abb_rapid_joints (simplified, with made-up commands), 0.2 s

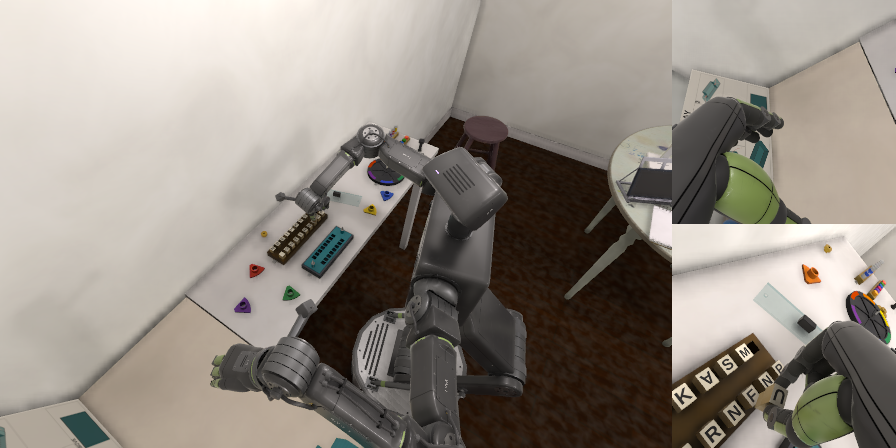R joints 101 20 -110 91 -98 108 -29, 495 -161 88, 1 -3 -100, 12 -99 3, 6, tips 15 31 124, 16 60 125, 6 45 63, -10 41 57, -22 41 51. L joints 29 109 7 94 109 -87 6, 350 492 379, 0 0 -100, -100 0 0, 96, tips 15 12 123, 21 -106 124, 4 -106 125, -13 -107 122, -28 -104 102. Torso joints 345. Base. Camera 131 643 1087, 21 -60 -77, -94 -33 0
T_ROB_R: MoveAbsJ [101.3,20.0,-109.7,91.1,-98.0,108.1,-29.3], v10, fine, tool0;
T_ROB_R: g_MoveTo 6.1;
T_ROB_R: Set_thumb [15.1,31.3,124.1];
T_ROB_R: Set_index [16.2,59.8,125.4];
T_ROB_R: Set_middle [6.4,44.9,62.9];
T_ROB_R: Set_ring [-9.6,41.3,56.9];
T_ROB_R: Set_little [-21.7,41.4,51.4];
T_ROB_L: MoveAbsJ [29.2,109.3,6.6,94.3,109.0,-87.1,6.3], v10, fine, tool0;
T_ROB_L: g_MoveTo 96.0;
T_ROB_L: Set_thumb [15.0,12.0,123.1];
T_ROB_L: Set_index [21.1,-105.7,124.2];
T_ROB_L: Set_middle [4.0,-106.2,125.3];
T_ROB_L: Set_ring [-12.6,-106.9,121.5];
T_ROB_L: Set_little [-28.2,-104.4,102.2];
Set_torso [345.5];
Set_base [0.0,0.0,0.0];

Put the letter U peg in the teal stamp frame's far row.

T_ROB_R: MoveAbsJ [103.7,11.3,-115.6,78.0,-78.0,109.2,-10.9], v300, fine, tool0;
T_ROB_R: g_MoveTo 0.0;
T_ROB_R: Set_thumb [17.0,47.6,119.1];
T_ROB_R: Set_index [18.8,44.4,119.9];
T_ROB_R: Set_middle [6.4,44.9,62.7];
T_ROB_R: Set_ring [-10.0,41.9,56.3];
T_ROB_R: Set_little [-21.6,41.9,50.8];
T_ROB_L: MoveAbsJ [29.0,109.5,6.9,94.3,109.2,-87.0,6.3], v10, fine, tool0;
Set_base [-0.1,0.0,0.0];
